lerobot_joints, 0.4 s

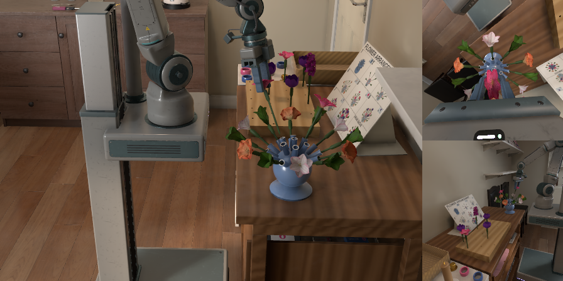R joints -34 -23 -43 140 -28 47 -141, 336 -110 311, 21 -12 -97, 50 87 0, 31. Torso joints 529. Base. Camera 242 -1600 889, -3 89 -45, 100 4 0
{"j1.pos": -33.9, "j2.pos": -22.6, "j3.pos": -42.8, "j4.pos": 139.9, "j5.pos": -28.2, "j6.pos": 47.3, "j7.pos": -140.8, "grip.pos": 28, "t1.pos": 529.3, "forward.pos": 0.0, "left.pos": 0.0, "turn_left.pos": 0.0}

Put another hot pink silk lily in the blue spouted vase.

{"j1.pos": -36.0, "j2.pos": -17.5, "j3.pos": -47.9, "j4.pos": 140.9, "j5.pos": -27.0, "j6.pos": 40.6, "j7.pos": -143.0, "grip.pos": 20, "t1.pos": 529.3, "forward.pos": 0.1, "left.pos": 0.0, "turn_left.pos": 0.0}
